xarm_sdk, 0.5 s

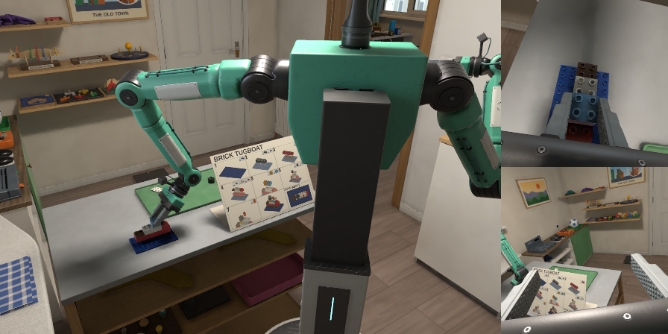R 428 -293 1394, 34 94 -7, 94 -34 -2, 110. L 75 637 885, -47 54 -70, 75 66 0, 30. Base. Camera -1009 79 1700, 87 16 -46, 18 -98 -1
right.set_servo_cartesian([428.4, -293.5, 1394.5, -160.8, -85.9, 50.7])
right.set_gripper_position(850)
left.set_servo_cartesian([74.6, 637.0, 884.9, 179.6, -45.9, 131.8])
left.set_gripper_position(233)
base.move(0.0, 0.0, 0.0)

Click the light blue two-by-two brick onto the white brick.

right.set_servo_cartesian([428.7, -288.5, 1395.8, -162.6, -85.8, 52.5])
left.set_servo_cartesian([74.9, 637.5, 884.7, 180.5, -46.0, 131.2])
left.set_gripper_position(344)
base.move(0.0, -0.1, 0.0)
